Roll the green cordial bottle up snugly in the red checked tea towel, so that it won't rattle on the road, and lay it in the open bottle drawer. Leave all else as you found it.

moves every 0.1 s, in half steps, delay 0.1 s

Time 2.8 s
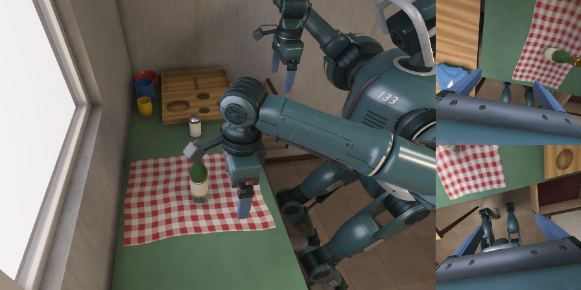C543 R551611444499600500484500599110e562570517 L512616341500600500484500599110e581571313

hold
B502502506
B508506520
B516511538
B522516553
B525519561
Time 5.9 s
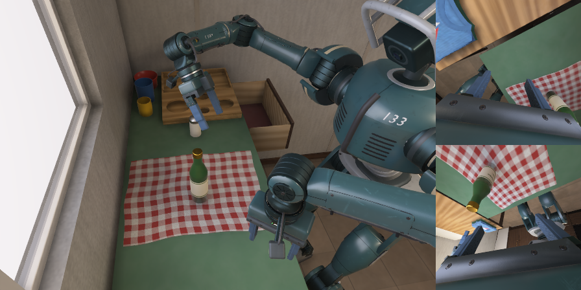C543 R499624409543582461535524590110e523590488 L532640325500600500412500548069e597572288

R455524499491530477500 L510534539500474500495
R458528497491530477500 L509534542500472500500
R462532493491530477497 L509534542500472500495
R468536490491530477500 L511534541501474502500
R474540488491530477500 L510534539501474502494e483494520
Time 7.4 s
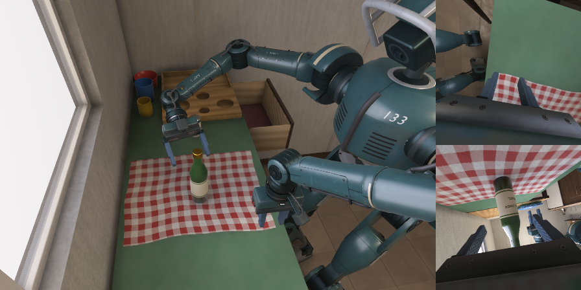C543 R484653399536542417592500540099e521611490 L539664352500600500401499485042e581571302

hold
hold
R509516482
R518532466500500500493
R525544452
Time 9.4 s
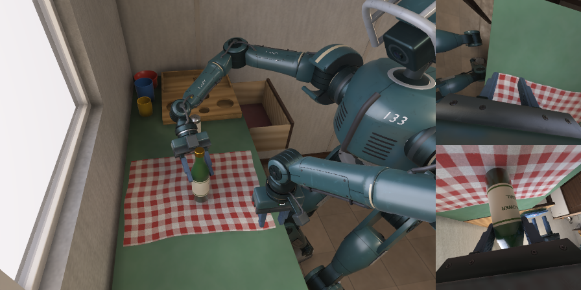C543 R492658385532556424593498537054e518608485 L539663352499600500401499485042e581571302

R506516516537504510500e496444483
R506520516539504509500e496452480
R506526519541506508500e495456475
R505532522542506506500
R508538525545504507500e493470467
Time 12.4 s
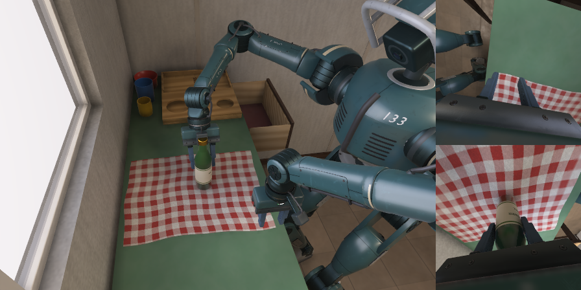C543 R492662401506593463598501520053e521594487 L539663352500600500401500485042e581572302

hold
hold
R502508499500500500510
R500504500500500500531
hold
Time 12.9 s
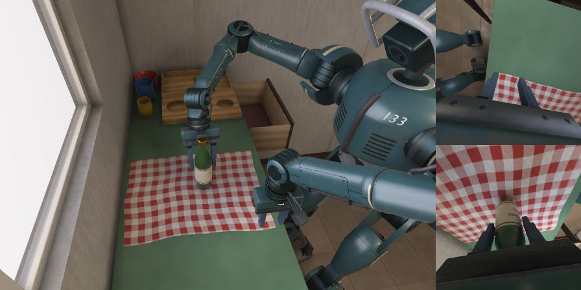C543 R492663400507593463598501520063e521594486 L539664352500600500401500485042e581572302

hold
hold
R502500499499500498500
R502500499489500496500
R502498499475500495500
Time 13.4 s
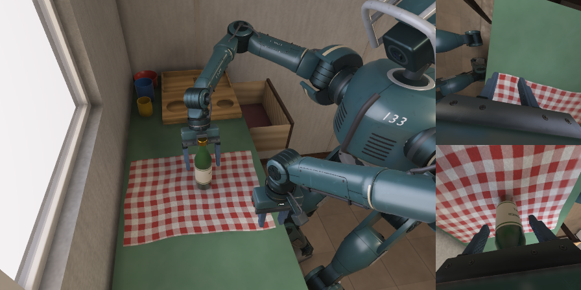C543 R492663400507592462598500520084e521594487 L539663352500600500401500485042e581572302

R500496500468502493500
R500496500465502493500
R502496499465500493500
R503498497465500493500
R502500496464500494500
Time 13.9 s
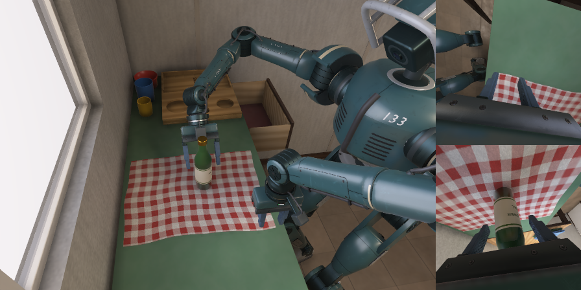C543 R492662400513577437598500520084e525602496 L539663352500600500401500485042e581572302

R502502493464502494500
R504506492465502493500
R502510490465500493500
R502512490466500494500
R504512492469500495500
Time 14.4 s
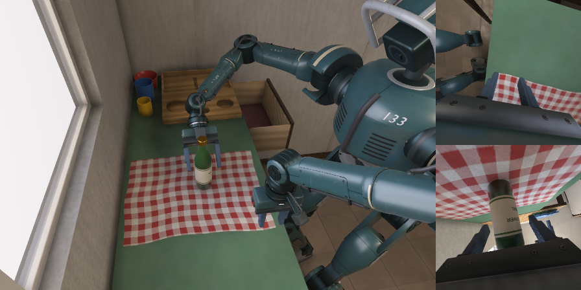C543 R493663398516552416598500519084e529611500 L539664352500600500401500485042e581572302

R503506495480500496500
hold
hold
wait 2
R499506496500500500480
R498510491500500500460
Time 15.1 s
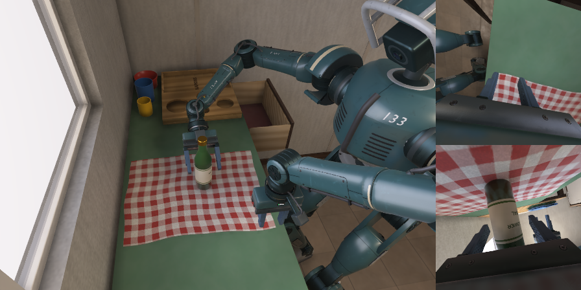C543 R493664397517541411598499519084e530616501 L539664352500600500401500485042e581572302

R498508491500500500460
hold
hold
hold
hold
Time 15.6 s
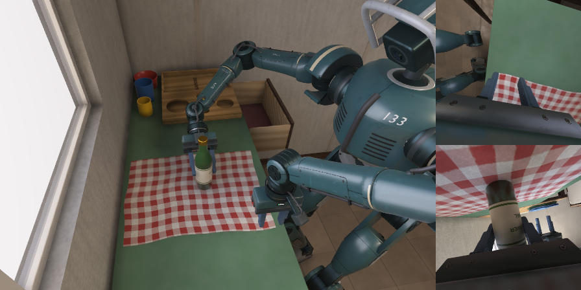C543 R493665396517541410598500519053e529617499 L539664352500600500401500485042e581572302

R500494500
R500468500e504482507
R500440500501500502500e502466509
R502436499513500502500e502456509
R506454500525500505500e500458503
R506476500534500506500e495462494
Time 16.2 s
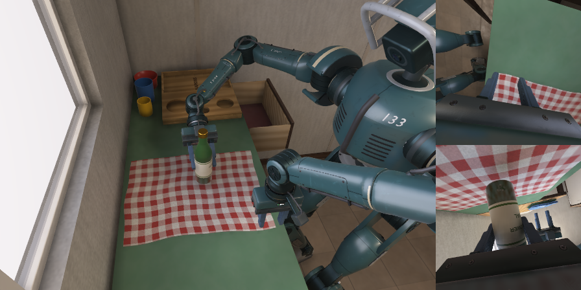C543 R493657396517545412598499519053e529611501 L539664352500600500401500485042e581572302

R505494503536500506500e490466488
R505504503538502505500
R505508503539502506500
R505510503539500506500
R505508503539500506500e480460464
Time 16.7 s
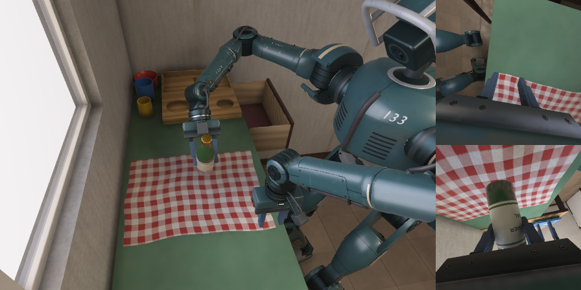C543 R495655397513572432598499518053e526602497 L539664352500600500401500485042e581571302

R505510506539502506500e482458463
R505510506538502507500e480462454
R505512506536500506500e480464452
R505512506538500505500
R504512507539500506500
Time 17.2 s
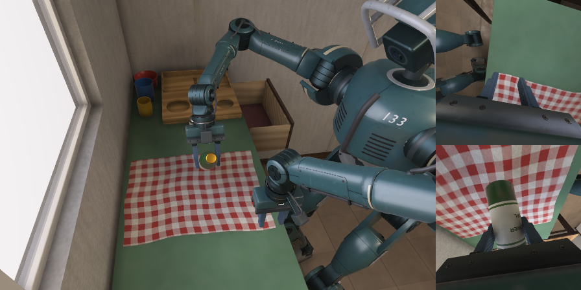C543 R496659398508592462599499517053e521592486 L539664352500600500401500485042e581572302

R504514507539500506500
R502516509539500506500
R501518507538500507500
R501520507538500507500
R501520510539500506500
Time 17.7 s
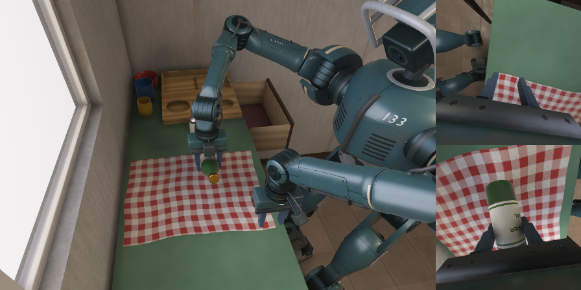C543 R497664400502600497599499516053e516585470 L539664352500600500401500485042e581572302

R501522510539502506500e486510434
R499522508539502506500
R499520508536500506500
R499516508534500506500e495516439
R501510504521500503500e497514466
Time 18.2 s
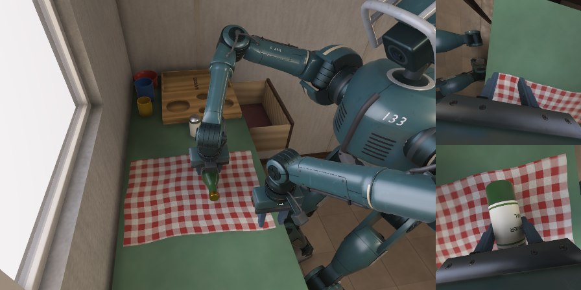C543 R496671403496594535599499514053e513587448 L539664352500600500401500485042e581572302

Re498508488
R500496500
hold
R500500500
R500518500
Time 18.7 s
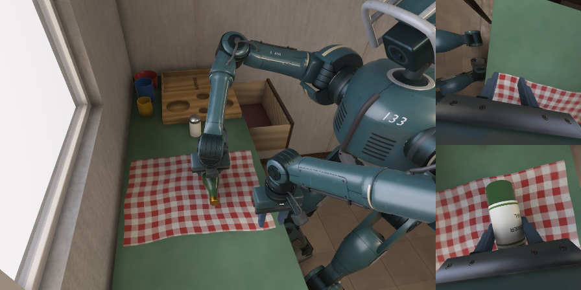C543 R496672403495591541599499514053e513588447 L539664352500600500401500485042e581572302

R500536500
R500544500
R500542500500500500515
R502526499e496524498
R502508499500500500523
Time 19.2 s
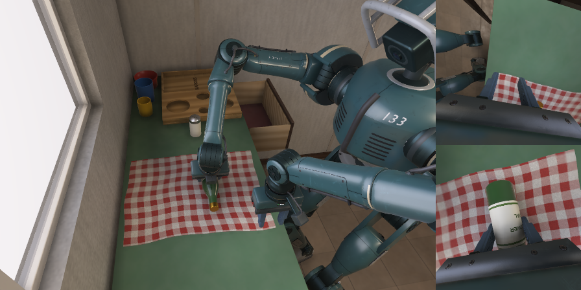C543 R496681403495591541599499514062e511594445 L539664352500600500401500485042e581572302

hold
hold
hold
R502496499
R501474489
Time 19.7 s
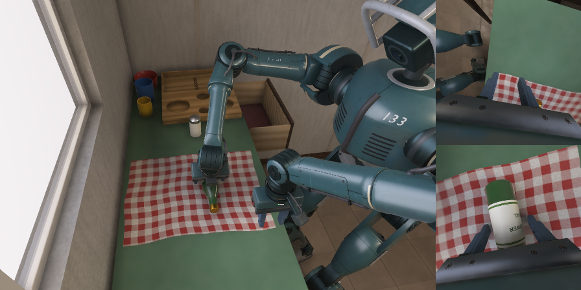C543 R496682403495591541599499514080e511595445 L539664352500600500401500485042e581572302

R503448476
R506428466
R511424470497500500495
R531444503487500498500
R551470541476500497495 L500502503
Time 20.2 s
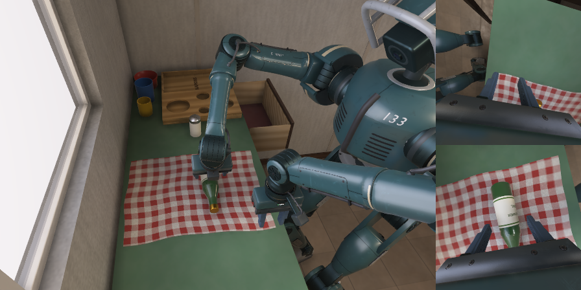C543 R498666397495592539599500514075e513589443 L539664352500600500401500485042e581572302

R563490565469500495500 L499508517
R566500572469500495492e523496638 L497516534
R568508574469500495500e534508636 L497526549
R568514574472500495488e543522631 L497530558
R564524572478502495500e548536622 L496532561
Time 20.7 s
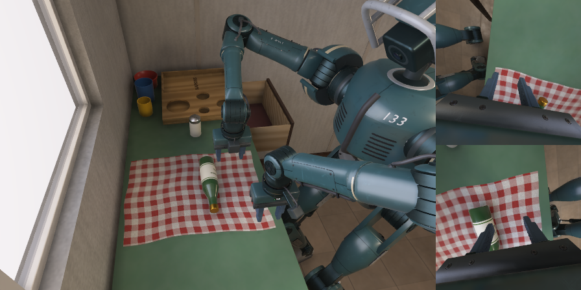C543 R515665414498599513599500515058e518586475 L539668360501600500401501485042e577573307

R561532569480500496488e555558611 L498532559
R553534560486500496500e553560594 L497528552
R541530549490500498500 L497520542
R523518527 L498512523
hold
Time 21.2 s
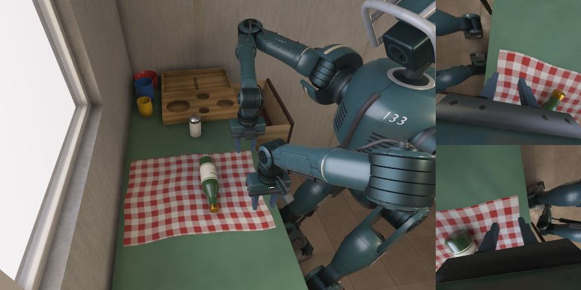C543 R529673430501600498599500515042e532599504 L538675374501600500401501485042e568578319

L500500500
L500500500
R500504500 L501504502
R503522500 L503522500
R504542502e495526497 L507540499
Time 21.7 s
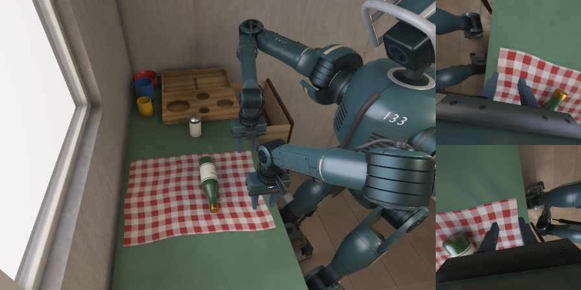C543 R529674430501600499599499515042e532599503 L538675374500600500401500485042e568578319

R504550502e492524494 L506546500
R504546502e491518489 L506544500
R503538500e493516495 L502536499
R501528502e497518497 L499526498
R501518502 L500518500
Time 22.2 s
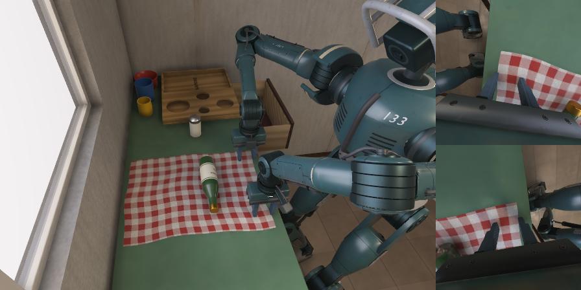C543 R530684430500600499599500515042e530604502 L540685374501600500401501485042e565583321

hold
R501518502
hold
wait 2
R498514501500500497490 L497514500498500501490
R496510501500500497490 L494508500498500501490
